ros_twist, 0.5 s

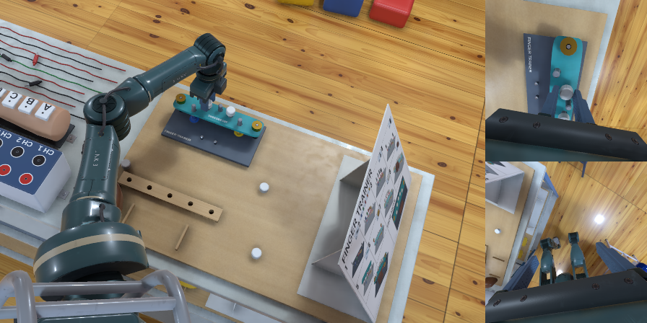R 335 -109 328, 0 0 -100, 0 -100 0, 110. L 391 676 97, 0 2 -100, 72 69 1, 27. Base. Camera 150 -115 1217, 21 45 -87, 95 -31 7

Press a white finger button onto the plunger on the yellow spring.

right_twist: {linear: {x: 0.000, y: 0.000, z: 0.000}, angular: {x: 0.00, y: 0.00, z: 0.00}}
right_gripper: {position: 0.110}
left_twist: {linear: {x: 0.000, y: -0.006, z: 0.025}, angular: {x: 0.00, y: 0.00, z: 0.00}}
left_gripper: {position: 0.035}
cmd_vel: {linear: {x: 0.000, y: 0.000}, angular: {z: 0.000}}
